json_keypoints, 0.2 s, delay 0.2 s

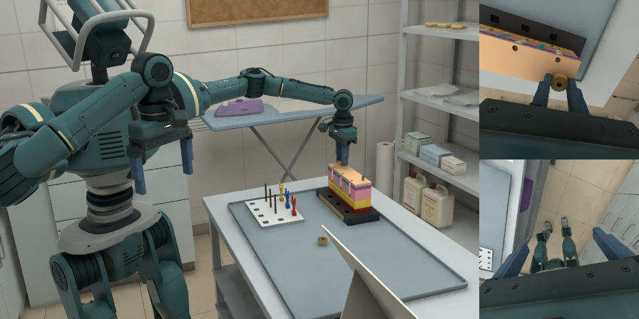R 396 -128 1230, 0 0 -100, 0 -100 0, 110. L 311 696 993, -2 0 -100, -85 53 2, 27. Base. Camera 1110 -698 1573, -63 70 -33, 75 65 -6
{"right": {"points": [396.1, -127.8, 1349.5, 396.1, -62.8, 1229.5, 396.1, -192.8, 1229.5]}, "left": {"points": [313.3, 695.5, 1113.4, 290.9, 708.5, 993.9, 330.6, 683.7, 992.9]}, "base": [0.0, 0.0, 0.000]}

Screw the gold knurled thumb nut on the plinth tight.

{"right": {"points": [396.3, -128.2, 1349.4, 396.3, -63.2, 1229.4, 396.3, -193.2, 1229.3]}, "left": {"points": [314.3, 694.9, 1114.4, 285.6, 711.7, 995.0, 337.9, 678.8, 993.8]}}
